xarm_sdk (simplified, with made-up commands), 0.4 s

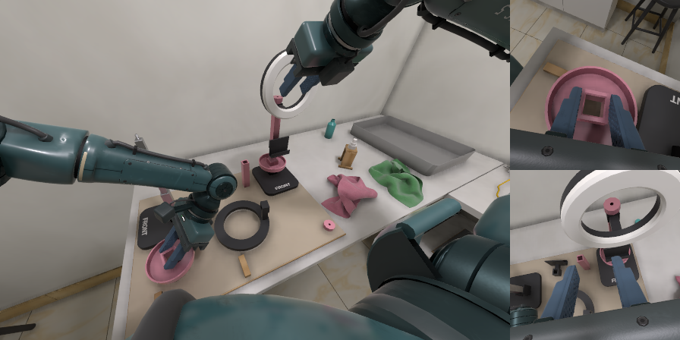R 413 -257 372, 71 1 -71, 1 -100 0, 39. L 339 76 75, -15 69 -71, 98 21 0, 32. Base. Head -24 40. Camera 107 -34 466, 70 -31 -64, -40 -92 0
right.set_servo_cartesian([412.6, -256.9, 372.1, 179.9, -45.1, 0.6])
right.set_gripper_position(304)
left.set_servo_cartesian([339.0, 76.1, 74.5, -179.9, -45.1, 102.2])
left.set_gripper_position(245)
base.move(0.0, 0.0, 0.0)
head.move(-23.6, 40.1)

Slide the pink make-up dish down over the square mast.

right.set_servo_cartesian([412.6, -256.7, 372.1, 179.9, -45.1, 0.6])
left.set_servo_cartesian([310.2, 58.5, 141.6, -177.0, -39.4, 129.6])
left.set_gripper_position(0)
